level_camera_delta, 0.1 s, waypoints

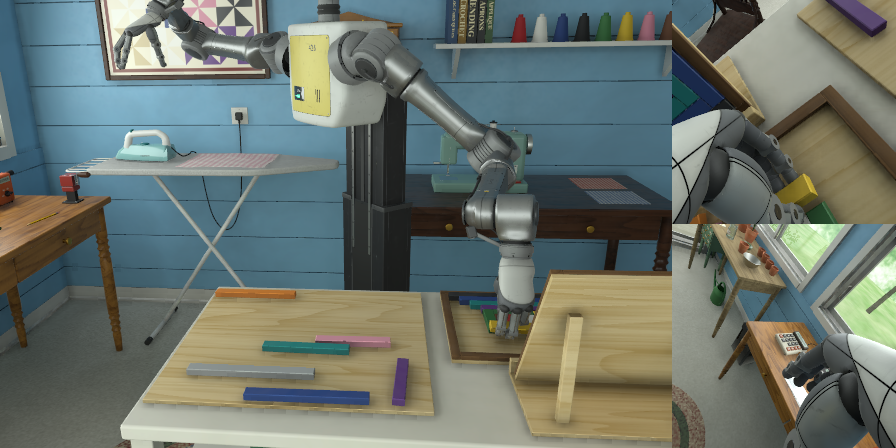R -570 57 1717, 0 100 0, -84 0 -54, 104, tips 9 -10 133, 25 112 135, 7 113 135, -11 113 131. L 334 560 1029, 4 93 37, 9 -37 92, 18, tips 16 -33 135, 26 -67 135, 7 -68 136, -11 -45 65. Base. Camera 604, -1 31 95, 100 2 0

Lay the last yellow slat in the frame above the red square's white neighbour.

R499500500 L499514501500501497486t501493498i499502500m500503498r500500499 B500500500
